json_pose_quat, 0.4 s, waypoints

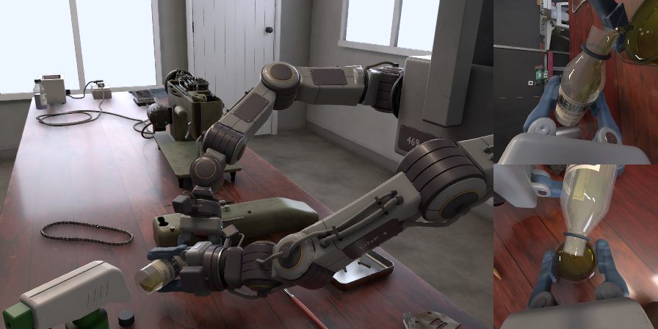R 549 -75 25, 30 56 -77, 88 -47 0, 54. L 619 -33 65, 73 -64 -25, -12 23 -96, 39. Camera 723 584 468, -35 -87 -34, -93 37 1
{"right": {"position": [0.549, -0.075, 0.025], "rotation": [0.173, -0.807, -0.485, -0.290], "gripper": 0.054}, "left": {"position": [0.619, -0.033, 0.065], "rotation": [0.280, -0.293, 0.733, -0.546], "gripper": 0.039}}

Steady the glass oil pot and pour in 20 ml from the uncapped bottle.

{"right": {"position": [0.549, -0.074, 0.025], "gripper": 0.049}, "left": {"position": [0.619, -0.033, 0.052], "rotation": [0.173, -0.373, 0.713, -0.568], "gripper": 0.034}}
